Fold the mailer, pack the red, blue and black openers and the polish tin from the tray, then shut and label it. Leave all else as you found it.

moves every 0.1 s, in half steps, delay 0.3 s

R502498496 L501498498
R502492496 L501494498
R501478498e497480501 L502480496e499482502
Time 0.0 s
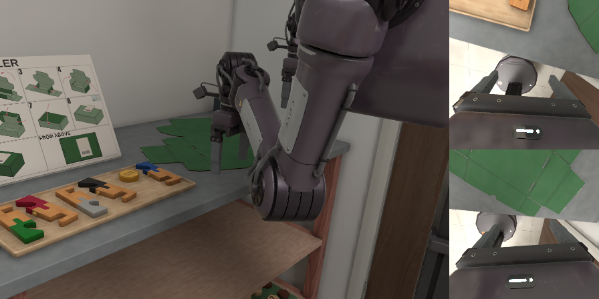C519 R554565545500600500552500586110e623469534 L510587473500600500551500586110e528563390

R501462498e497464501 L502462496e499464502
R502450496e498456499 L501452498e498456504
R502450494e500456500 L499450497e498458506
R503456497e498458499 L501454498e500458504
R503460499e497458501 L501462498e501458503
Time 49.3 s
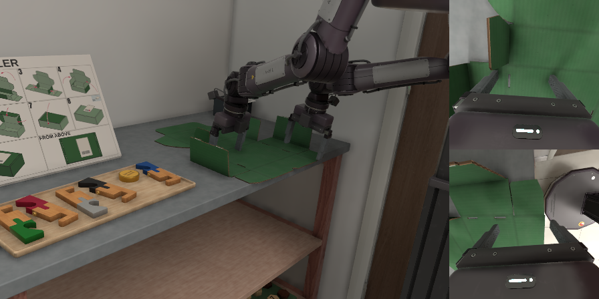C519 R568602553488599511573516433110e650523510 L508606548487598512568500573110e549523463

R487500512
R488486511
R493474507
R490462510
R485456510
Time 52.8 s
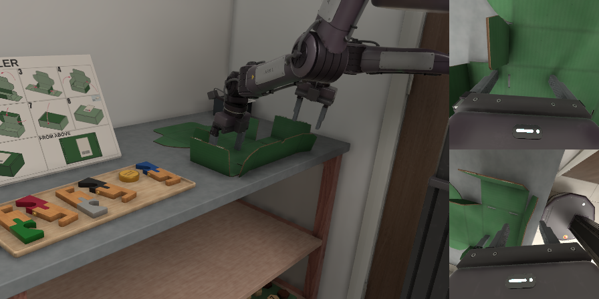C519 R571583561487598512592517464057e660523522 L508606548486598512567500574110e549522463

R538510488503470498500
R525506490502480496500
R512502496
hold
R498500501500500500500
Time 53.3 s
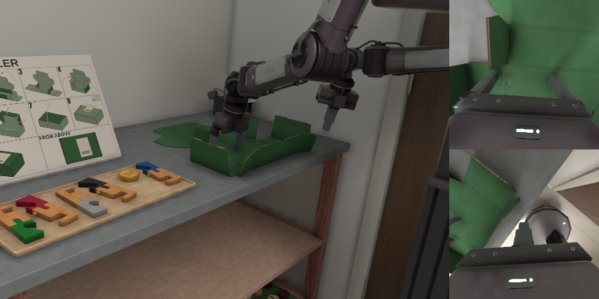C519 R585585558486598511599514501000e673517515 L508606548486598513567500574110e549522463

hold
R497504502
R491524511500498500500
R483548522e468516496
R482566523500498500500
R482572523500498500500
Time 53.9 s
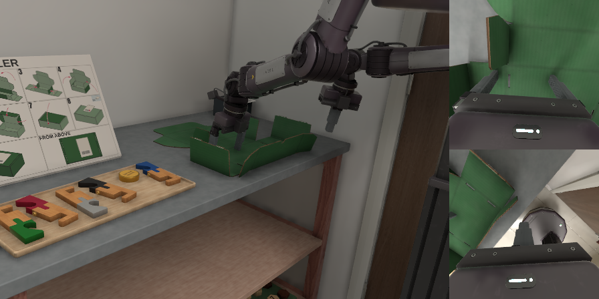C519 R586586557487598511599512505000e674516515 L508606548486598513567500574110e549522463

R474556529
R465534537500498500500
R458516545502494499500
R452506546502488499500
R445500539502484499500
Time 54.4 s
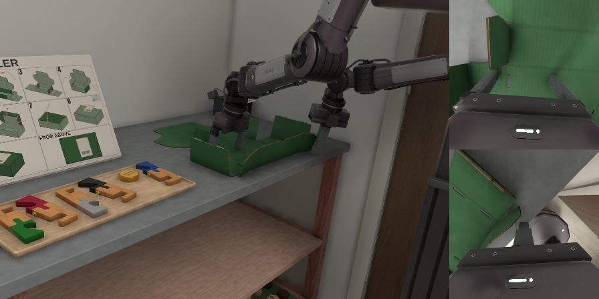C519 R581602564487599511599512507000e663521515 L508606548486598512567500574110e549523463

R438500527503480498500
R434500510500476493500
R437498494495476489500
R439498472492476489500
R449498456492476489500
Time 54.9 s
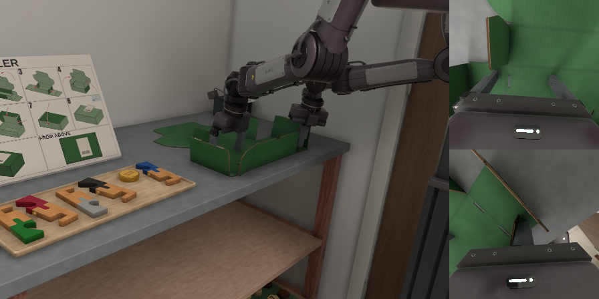C519 R565604575488599511597510521000e646526527 L508606548486598512567500574110e549522463

R464498442492478489500
R479500436493480490500
R493500446497484495500
R501500460499490498500
R504500478
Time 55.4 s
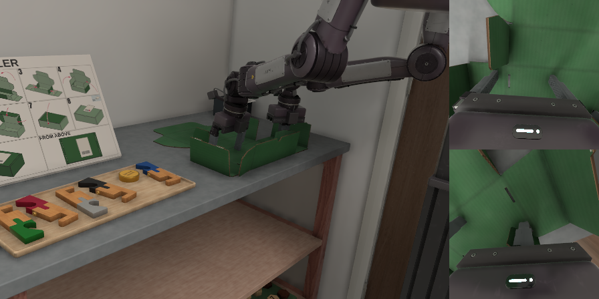C519 R553604567496600503591502540000e635526532 L508606548486598512567500574110e549523463

R503502498
R502502523501500502500
R504500547502500503500 L504516492
R515500563505500507500 L506496491499502498500
R526498567510498510500 L508468487499500498500
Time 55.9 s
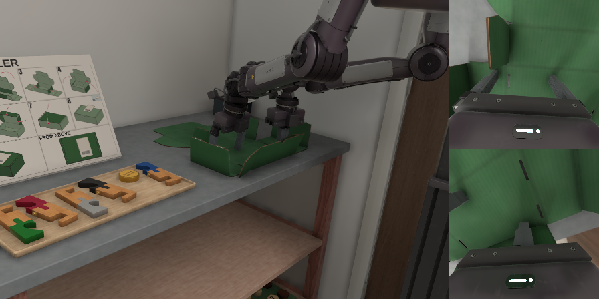C519 R552604558499600501588501548000e636526531 L508606548486598513567500574110e549523463

R527496559511494512500 L508436484
R516492547513488511540 L511420475501498502460
R483492539510480507540 L512426455500498500460
R450492533508472501540 L512438437500500500460
R428496517506468498540 L515454425
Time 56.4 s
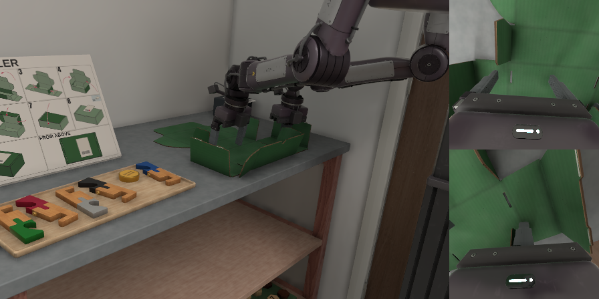C519 R556604574492599507587504550000e640526532 L509600547487598512567500574110e551524459

R428502502506470498540 L521466416
R445504492504476499534 L533478412497500500460
R467504492502484499500 L546488413498500501460
R485508493 L553496416500498500460
R498512497 L555504419500500500460
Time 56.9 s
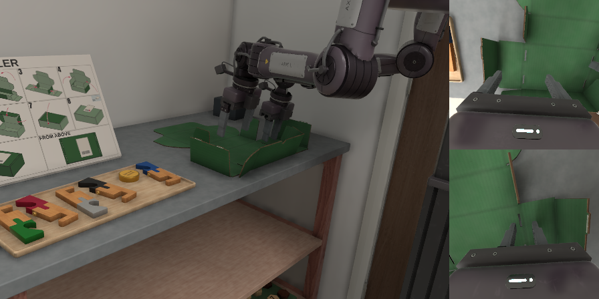C519 R543603581487599511571501570041e631525541 L513584530487598512567500575087e559526441

R502518499 L553510426500500500460
R500520500 L547514435499500498470
R500518500 L535512453
R502520499 L522510472e491486467
R502522499 L509506489e487494482
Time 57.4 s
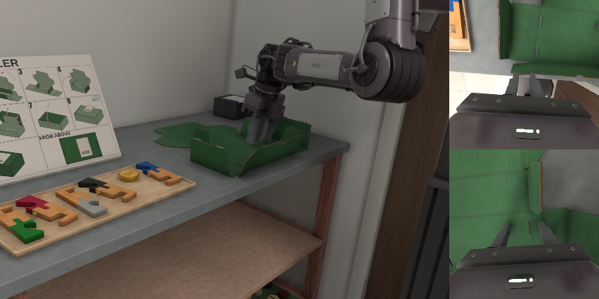C519 R539606580487599511566500575060e626524543 L527584508486598512566500575015e568521417

Le497498495
hold
hold
hold
L498500501
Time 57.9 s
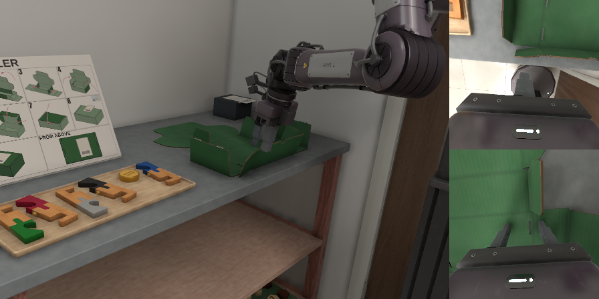C519 R538606580487599511566500575060e625524544 L533585500487598512567500575000e568517410

L497500502
L495502503
hold
hold
hold
L493526505e495506506
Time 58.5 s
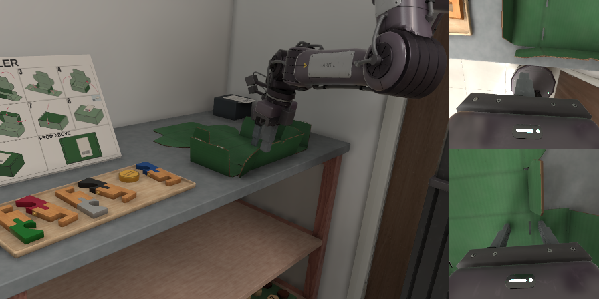C519 R538606580487599511566500575060e625524544 L532586500487598512567500575000e568518410

L487554509e490510517
L483570514e487512524
L482572516e486514529
L472554523e487516536
L459530532e487516544
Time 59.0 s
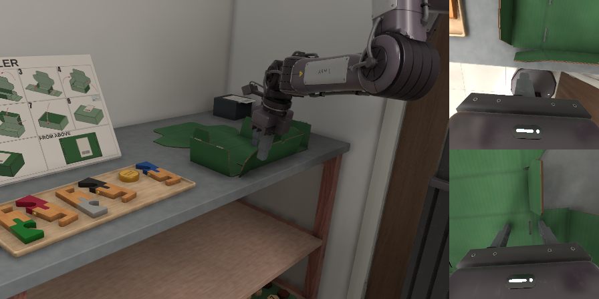C519 R538606580487599511566500575060e625524544 L530596502487598512566500575000e567520414

L449514539e486516549
L447506543e483516552
L454500550e478514555
L466500559e476510559
L483498566495500496500
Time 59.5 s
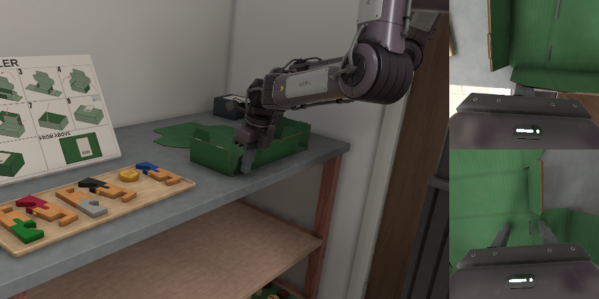C519 R538606580487599511566500575060e625524544 L520604509487598512567500575000e563523423

L500498566493500493500
L520498562490500490500
L537500555489500488500
L550500543490500490500
L559500527493500493500
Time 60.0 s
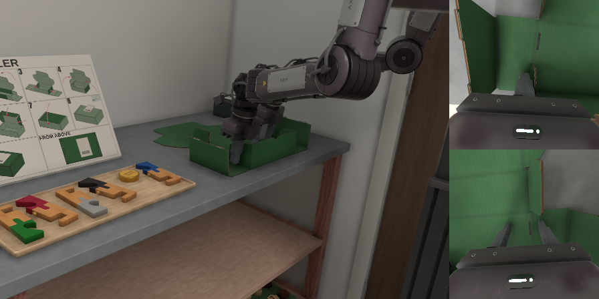C519 R538606580487599511567500575060e625524544 L515604525491599508567500575000e558526441

L551500513497500495500
L537500503
L520502500
L502502499
L473500493501500502500
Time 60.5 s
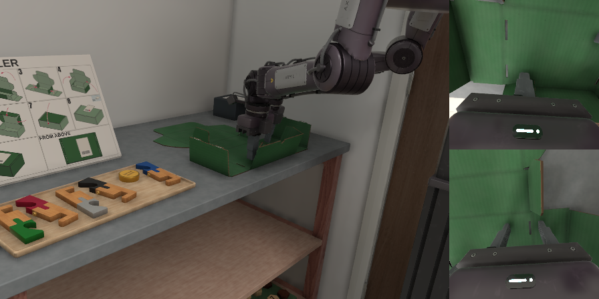C519 R538606580487599511567500575060e625524544 L528604533498600501567500575000e559526451

L445500485503500505500
L432498467509500509500
R502518499 L434492452511500512500
R501506494 L448470458511500512500
R497492490 L467444477510500510540
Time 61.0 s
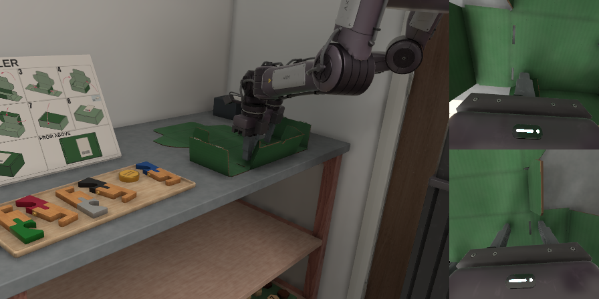C519 R538606580487599511567500575060e625524544 L520604530494600505567500575000e558526447

R492478479 L477428499506504508540
R490470468 L483424517501514509540
R488476455 L480438531499530513540
R483486448501500502540 L475458537497546517540
R482494447500500500540 L470470541497556520540
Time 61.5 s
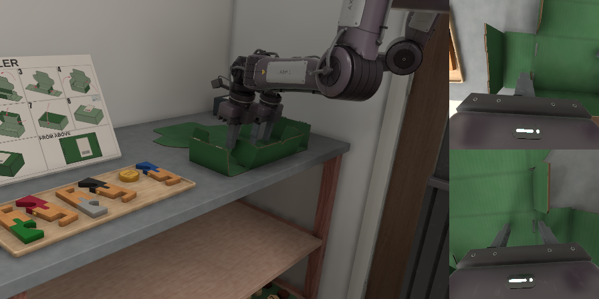C519 R536604577487599511566500575060e626524543 L511591525486598512569501573000e559526438

R482498451500500500540 L470478544497560520540
R487500465500500500540 L471482543495562521540
R494500477500500500540 L473484539494560519540
R497500490500500500528 L476496535490560514533
L478508531488560511500
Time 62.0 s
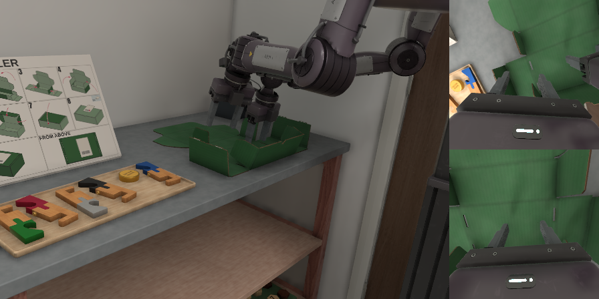C519 R531601563487599511566500575082e625524540 L502581538476595519595518527077e545524443

L480518527484560509500
L479522522482562506500
L481524521482560506500
L482522520482556506500
L486516515486542505500
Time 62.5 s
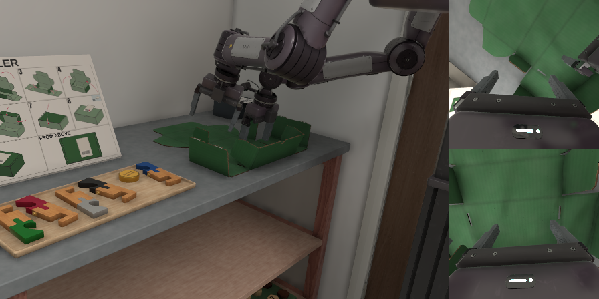C519 R531601562487599511566500575110e625524539 L496583545478595520592527474110e536521449

L493510510492528503500
L500504503496514501500
hold
hold
hold
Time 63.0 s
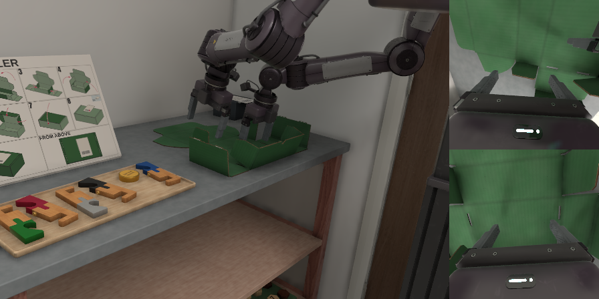C519 R531601562487599511566500575110e625524539 L492588550482597516573525436110e527515459

hold
R502498499
R503498498 L506498498
hold
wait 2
R503514498 L503516498495500496500
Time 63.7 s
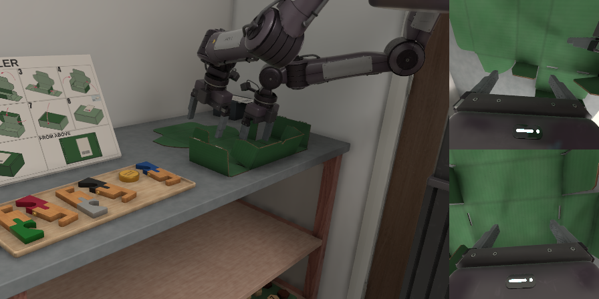C519 R531601562487599511566500575110e625524539 L492588550482597516573524436110e527515460

R502530496 L507534495491502491500
R500534497 L508546494489502488500
R502528499 L507548493490500490500
R502520499 L507538493495500493500
R503524498 L507526493498500497500
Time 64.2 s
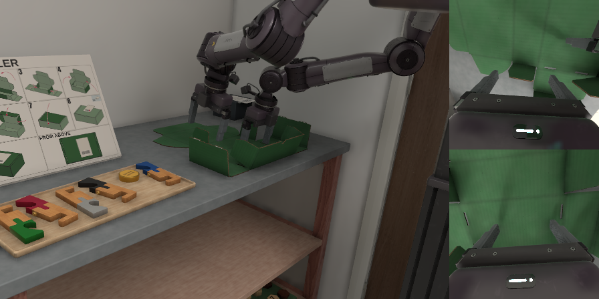C519 R531605561487599511566500575110e623524539 L493593549486598512573518434110e527513465

R504526499 L509508491498500497500
L517496486495500496500
L522484479493500493500
L526478474491502491500
L529474475490502490500
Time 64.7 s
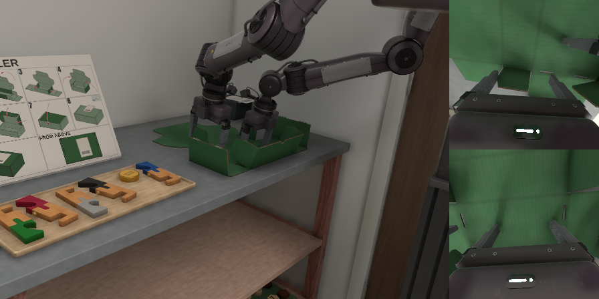C519 R531606561487598512566500575110e622524539 L494599548491599508574513434110e527513468

L531476471489500488500
L532480470488500487500
L533482467485500486500
L534486466485502486500
L536490467488502487500
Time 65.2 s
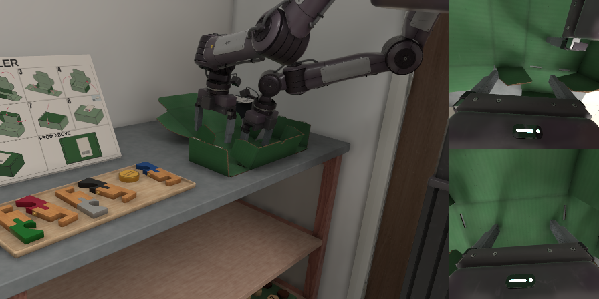C519 R531606561487599511566500575110e622524539 L499592544496600504575506434110e530515466

L536494467489500488500e544514517
Re497500507 L531498468489500488500e553516516
L525502473491500491500e544510510
L518504480494500495500e530506504
L513506484e520506500
